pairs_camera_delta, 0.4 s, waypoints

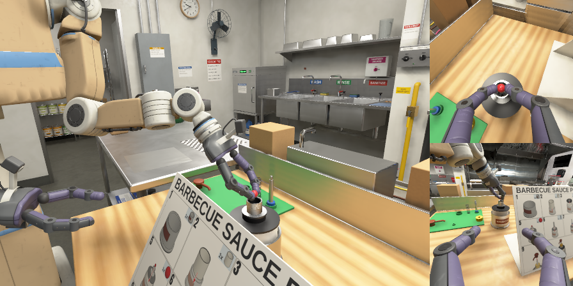R -230 120 464, 96 9 25, 22 26 -94, 75, tips 0 -46 146, 0 45 146. L 80 104 539, 59 80 -11, -51 26 -82, 10, tips 0 13 145, 0 -14 146. Camera 436, -5 -96 -28

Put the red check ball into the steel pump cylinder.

R: position x=+0 y=+0 z=+0 grip=+1 thumb thumb_x=+0 thumb_y=+0 thumb_z=+0 index index_x=+0 index_y=+0 index_z=+0 | L: position x=+0 y=+5 z=+1 rotation rx=+0.0 ry=+0.1 rz=+0.0 grip=-10 thumb thumb_x=+0 thumb_y=-8 thumb_z=-3 index index_x=+0 index_y=+12 index_z=-5
